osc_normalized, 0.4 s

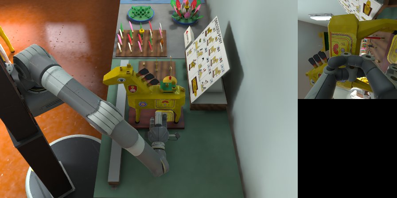R 483 -278 155, 57 78 24, 14 20 -97, 72, tips 0 32 136, 30 -25 119, 0 127 155, -30 122 160. Base. Camera -23 -949 1266, 35 52 -78, 82 -57 -1

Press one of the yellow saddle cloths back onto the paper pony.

[-0.003, 0.003, 0.017, 0.000, 0.000, 0.000, 0.20, 0.000, 0.000, 0.000, 0.000, 0.000, 0.000, 0.000, -0.016, 0.010, 0.000, 0.000, 0.000, 0.001, 0.000, 0.001]
